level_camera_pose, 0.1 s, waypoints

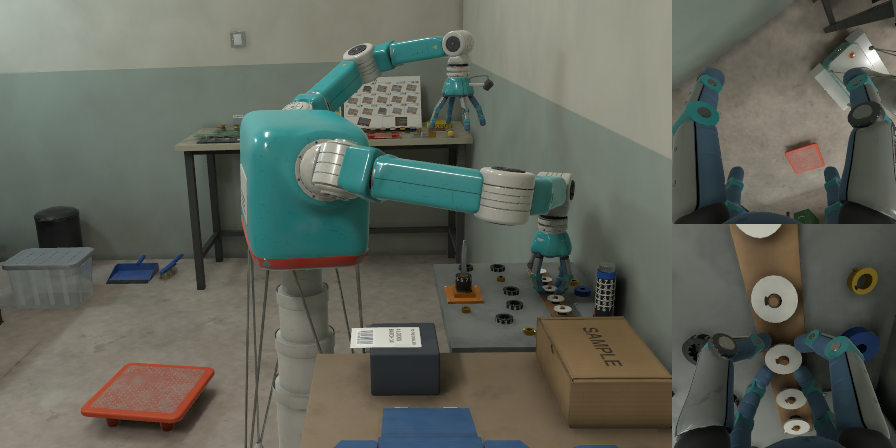R 435 565 1427, 0 100 -1, 56 0 -83, 35, tips 0 -25 123, 22 0 123, 0 23 123, -24 0 123. L 324 288 1961, 0 100 0, 19 0 -98, 126, tips 0 73 123, 73 0 123, 0 -73 123, -73 0 123. Base. Camera 583, -1 28 96, 100 4 0
R609641607500600499556500417035t500500500i500500500m500500500r500500500 L581572740500600500519500402126t500500500i500500500m500500500r500500500 B500500500

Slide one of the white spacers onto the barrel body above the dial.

R609641607500600499555499416017t500504499i494500498m500495498r506500498
